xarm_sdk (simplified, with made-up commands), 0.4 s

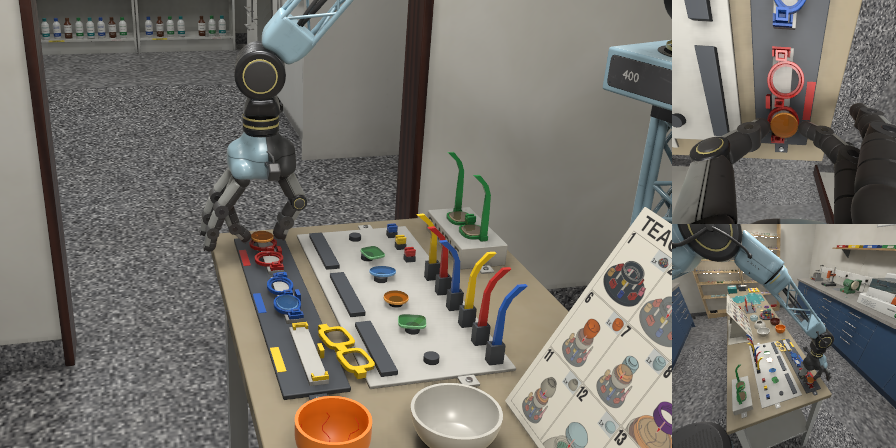R 800 -261 41, 0 0 -100, 96 -27 0, 38, tips 0 -31 176, 30 94 176, 0 30 178, -30 95 176. Base. Camera 1350 908 630, -47 -78 -41, -86 50 3
arm.set_servo_cartesian([800.1, -261.0, 40.5, -179.8, -0.2, 74.2])
arm.set_gripper_position(213)
arm.move_thumb(0.0, -31.3, 176.1)
arm.move_index(30.3, 94.3, 176.1)
arm.move_middle(0.0, 30.2, 177.8)
arm.move_ring(-30.3, 94.5, 175.7)
base.move(0.0, 0.0, 0.0)

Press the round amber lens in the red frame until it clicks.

arm.set_servo_cartesian([832.9, -270.3, 43.5, -179.9, -0.2, 74.2])
arm.set_gripper_position(250)
arm.move_thumb(0.0, -35.7, 176.1)
arm.move_index(30.3, 113.4, 166.1)
arm.move_middle(0.0, 32.5, 177.8)
arm.move_ring(-30.3, 117.7, 162.8)
